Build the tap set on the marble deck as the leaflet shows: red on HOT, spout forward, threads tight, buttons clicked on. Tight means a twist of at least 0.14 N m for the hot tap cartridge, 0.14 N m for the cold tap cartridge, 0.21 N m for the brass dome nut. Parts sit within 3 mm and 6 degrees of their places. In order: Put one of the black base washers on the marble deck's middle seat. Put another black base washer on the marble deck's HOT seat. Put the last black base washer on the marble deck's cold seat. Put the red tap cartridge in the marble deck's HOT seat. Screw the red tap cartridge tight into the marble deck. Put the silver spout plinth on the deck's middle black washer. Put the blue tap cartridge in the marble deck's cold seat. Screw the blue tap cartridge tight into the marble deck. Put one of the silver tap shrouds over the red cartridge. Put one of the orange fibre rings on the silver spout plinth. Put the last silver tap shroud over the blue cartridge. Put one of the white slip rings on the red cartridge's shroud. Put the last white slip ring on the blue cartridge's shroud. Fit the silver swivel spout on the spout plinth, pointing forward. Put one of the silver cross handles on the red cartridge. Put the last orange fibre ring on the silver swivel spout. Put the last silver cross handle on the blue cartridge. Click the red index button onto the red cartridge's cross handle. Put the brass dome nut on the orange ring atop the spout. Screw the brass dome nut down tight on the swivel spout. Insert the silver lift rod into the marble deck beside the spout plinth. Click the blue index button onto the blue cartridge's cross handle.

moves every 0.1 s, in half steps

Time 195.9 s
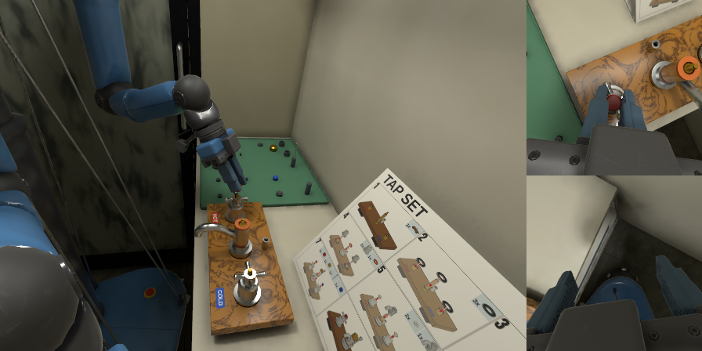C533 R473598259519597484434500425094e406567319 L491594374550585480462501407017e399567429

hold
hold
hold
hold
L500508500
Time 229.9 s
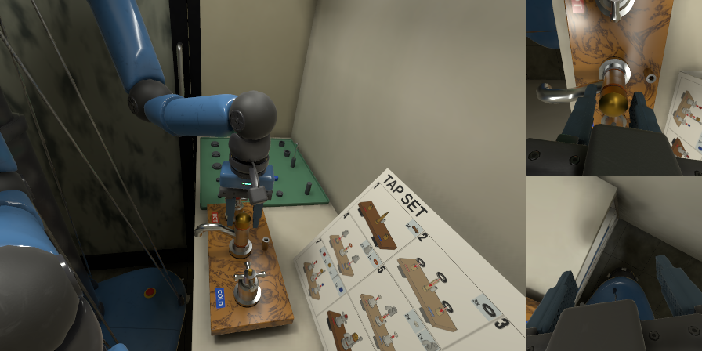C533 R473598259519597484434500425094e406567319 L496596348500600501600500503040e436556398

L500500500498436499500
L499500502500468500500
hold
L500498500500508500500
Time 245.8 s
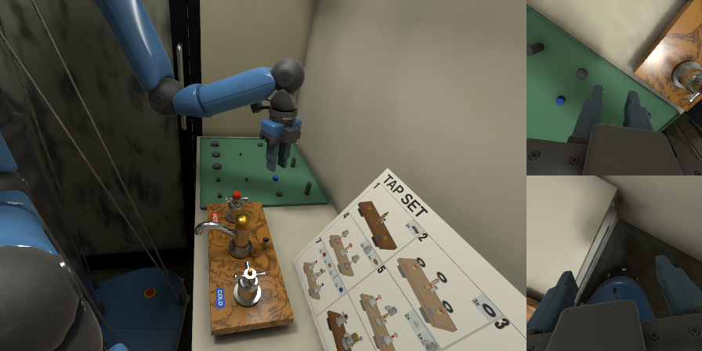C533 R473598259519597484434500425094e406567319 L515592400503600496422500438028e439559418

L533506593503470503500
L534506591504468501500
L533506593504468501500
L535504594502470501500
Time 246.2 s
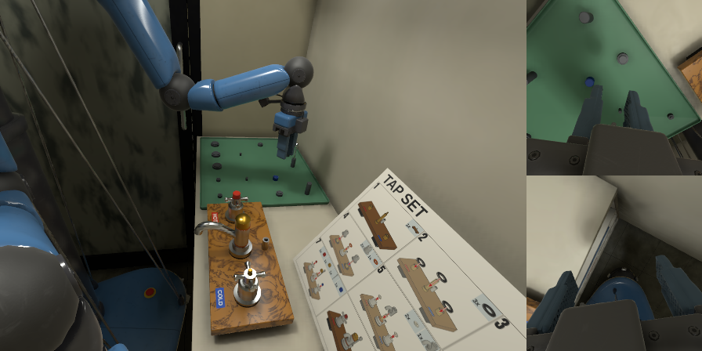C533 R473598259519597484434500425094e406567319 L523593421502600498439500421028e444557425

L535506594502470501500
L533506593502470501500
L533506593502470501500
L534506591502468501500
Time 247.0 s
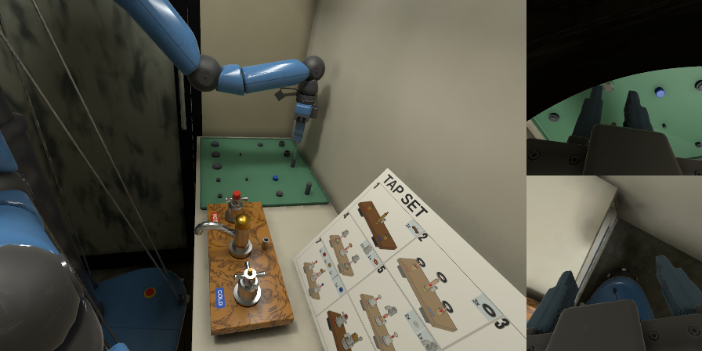C533 R473598259519597484434500425094e406567319 L536598458500600500477500403028e458547440

L506512516501494498500
hold
hold
hold
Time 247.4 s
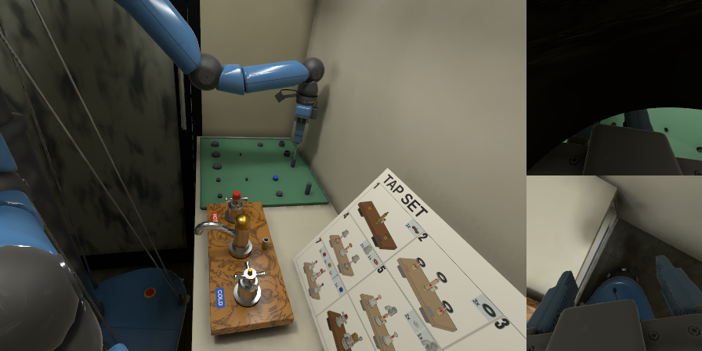C533 R473598259519597484434500425094e406567319 L537598459500600500478500402028e459546441

hold
L502500501
L502508501
L501524498500502500500
L499534498
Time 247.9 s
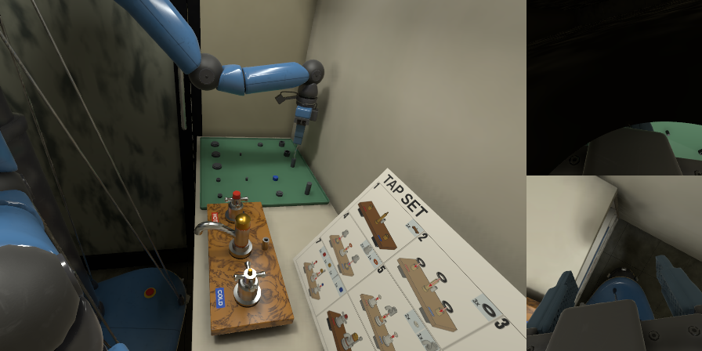C533 R473598259519597484434500425094e406567319 L537600459500600500478500402028e459546441

L500534500
L500526500500500500479
hold
L500500500500498500500
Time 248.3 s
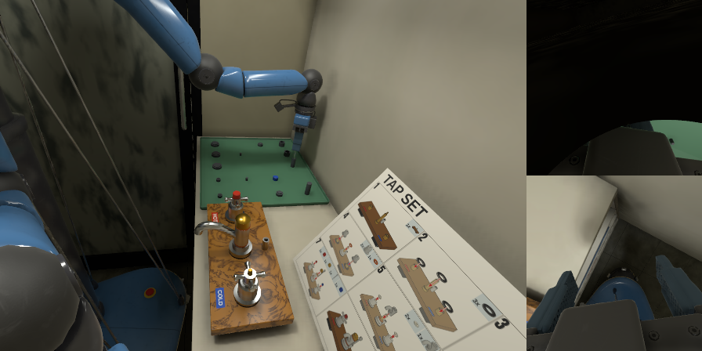C533 R473598259519597484434500425094e406567319 L537607459500600500477500403028e459546441

hold
hold
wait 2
L500498500
L500486500
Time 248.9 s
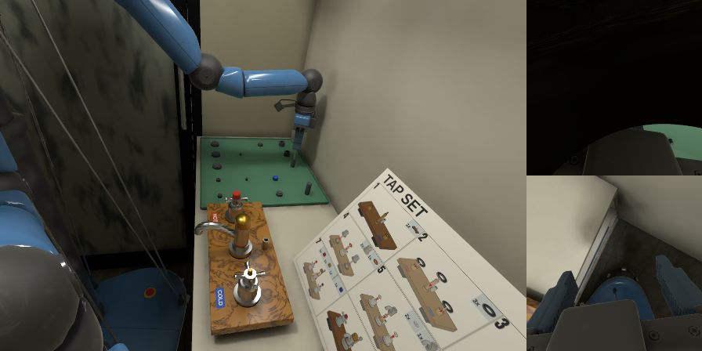C533 R473598259519597484434500425094e406567319 L537606459500600500478500402012e459546441

L498466499
L499452498
L497444495
L493450473500502500500
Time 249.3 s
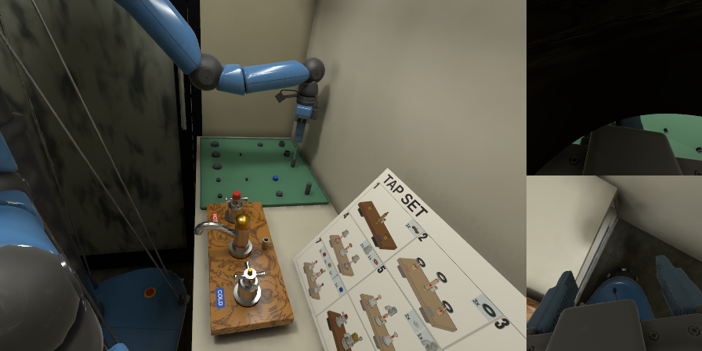C533 R473598259519597484434500425094e406567319 L537597459500600500478500402012e459546441

L484470435500504500500
L477486408500506500500
L473490398499508502500
L472492396499508502500
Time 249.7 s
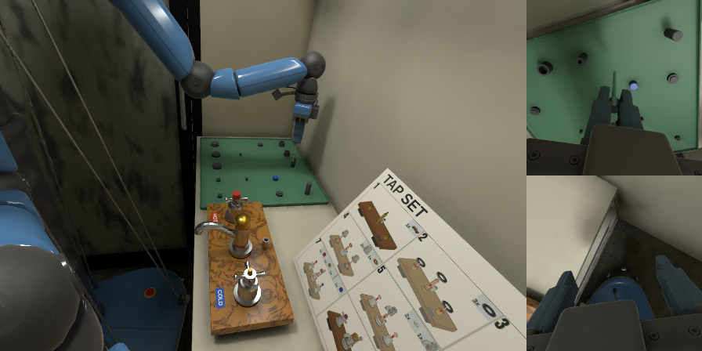C533 R473598259519597484434500425094e406567319 L533592444501600500475500403012e454551433

L474494397500506500500
L473494398500506500500
L473494398499508502500
L474494397498508499500
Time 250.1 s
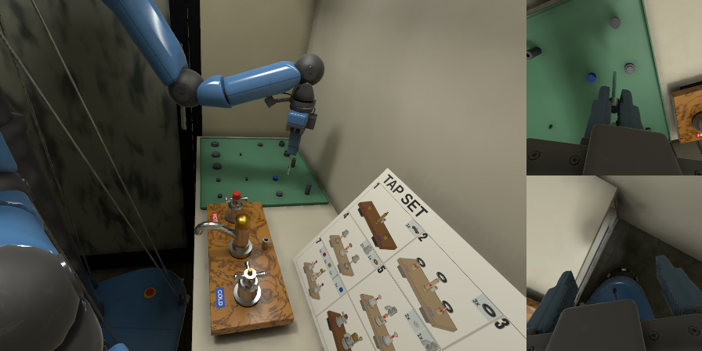C533 R473598259519597484434500425094e406567319 L527591421500600501470501405012e450554423

L474494397497506497500
L474494397497506495500
L475492395497508495500
L475492395497508497500
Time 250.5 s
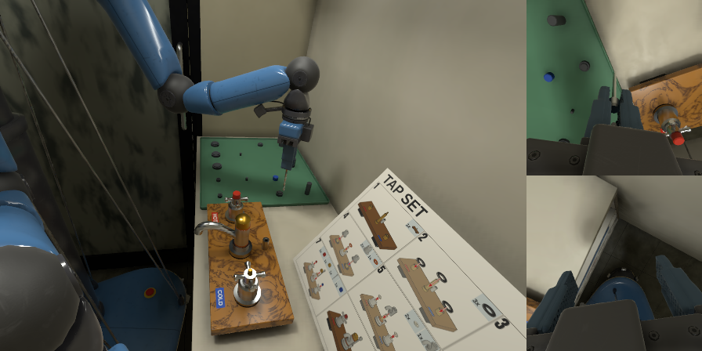C533 R473598259519597484434500425094e406567319 L521589394503600499464501407012e445555415

L474494397498506499500
L474494397499506502500
L474492397501508502500
L473492398501508504500
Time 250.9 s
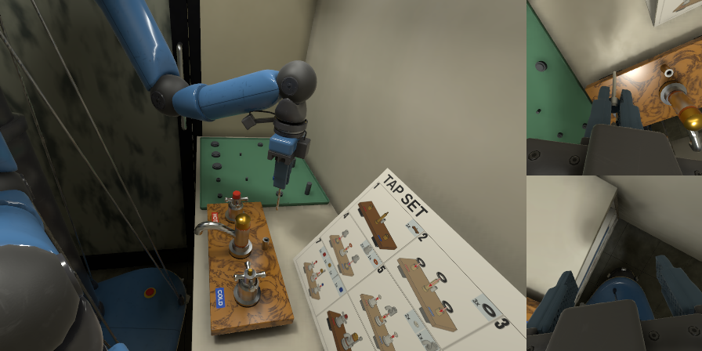C533 R473598259519597484434500425094e406567319 L515588371503600499459501409012e445554406

L473494400501506504500
L477498416501504504500
L484506441499504502500
L491510466
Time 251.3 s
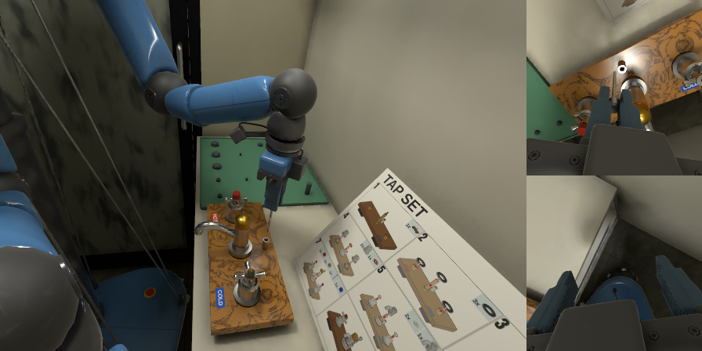C533 R473598259519597484434500425094e406567319 L510588353500600500455500411012e446550397

hold
L498500499
hold
hold
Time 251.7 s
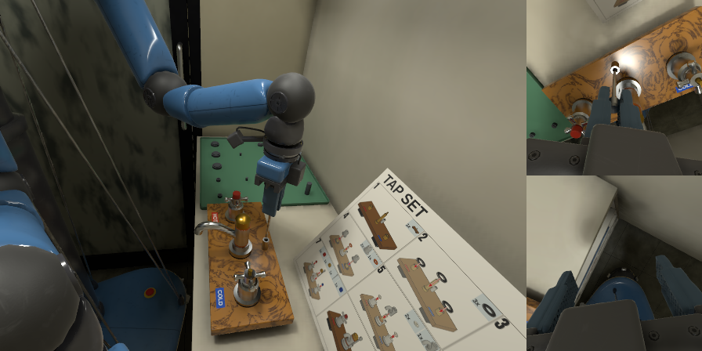C533 R473598259519597484434500425094e406567319 L509589351500600500455500411012e446550396

L500508500
L500518500
L500522500
L500524500
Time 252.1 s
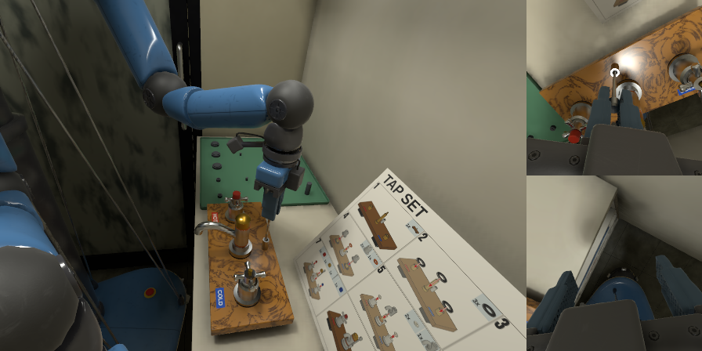C533 R473598259519597484434500425094e406567319 L509592351500600500455500411012e446550396

L500528500
L500530500500500500514
L500518500
L500504500
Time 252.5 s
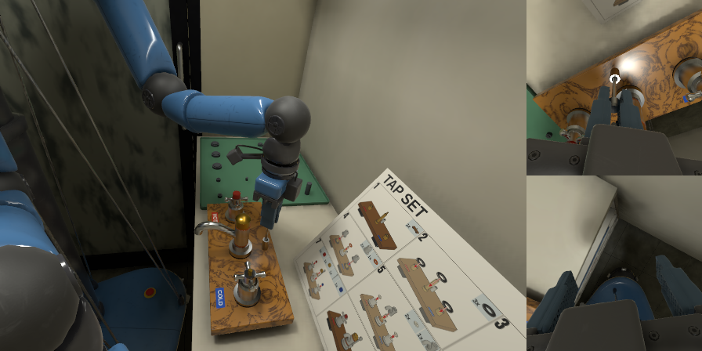C533 R473598259519597484434500425094e406567319 L510598351500600500455500411012e445550397

hold
hold
hold
hold
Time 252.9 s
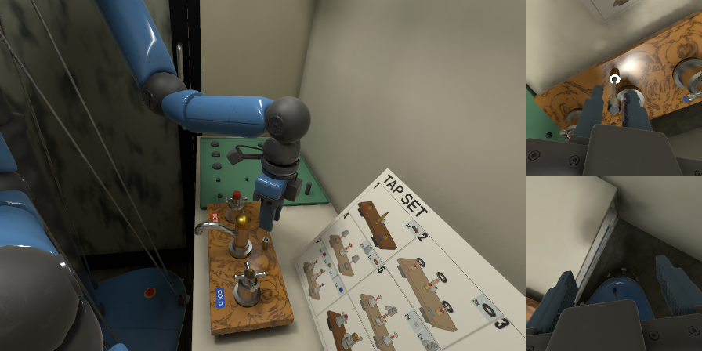C533 R473598259519597484434500425094e406567319 L510598351500600500455500411026e445550397

hold
L500476500
L501454504
L504454530500496500500
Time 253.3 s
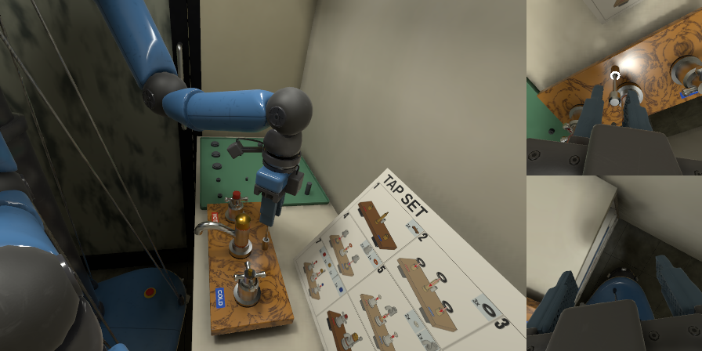C533 R473598259519597484434500425094e406567319 L510593351500600500455500411026e446550397

L507468560500492500506
L511486584499490498500
L511500597499488496500
L511506603499486496500
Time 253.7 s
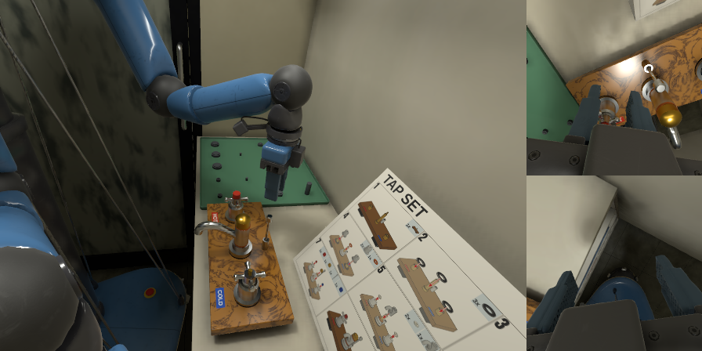C533 R473598259519597484434501425094e406567319 L512589365502600499461500408032e443554405

L514508602499486496500
L515508600499488496500
L513506600499488496500
L512506601501486498500
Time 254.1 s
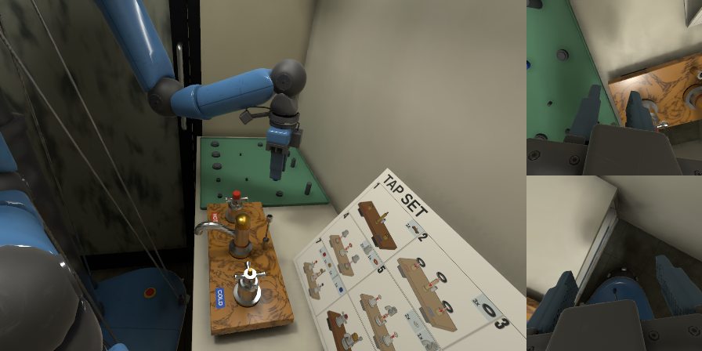C533 R473598259519597484434500425094e406567319 L515591391506600498471500404032e440558415

L512506603500486500500
L512506603501488502500
L512508601503486503500
L511508599503486505500
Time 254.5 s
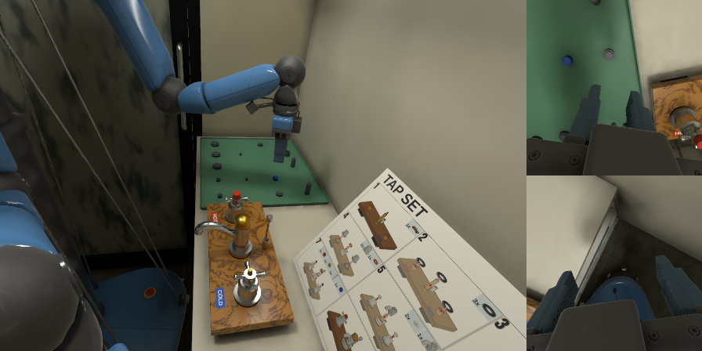C533 R473598259519597484434500425094e406567319 L517592411505600499480499402032e440559423

L509512596501488504500
L509528582501490504500
L506546564503492505500
L503556538503494503500
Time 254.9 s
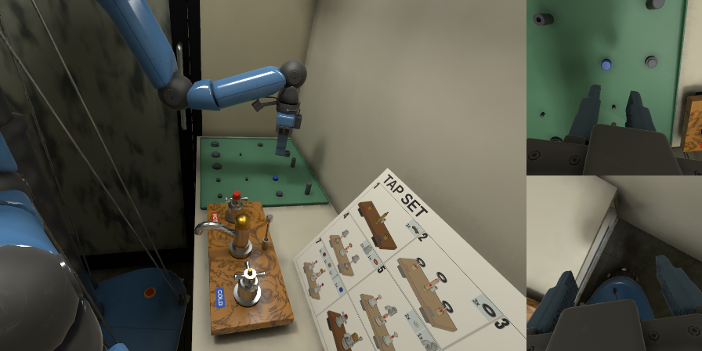C533 R473598259519597484434500425094e406567319 L519599432500600500490500401032e441558429

L501562517
L500562506
L499558502
L498552499
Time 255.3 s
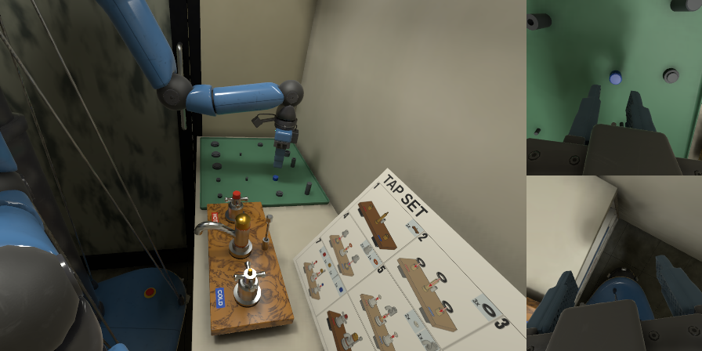C533 R473598259519597484434500425094e406567319 L520612435500600500491500400032e440559430

L498544499
L500526500
hold
hold
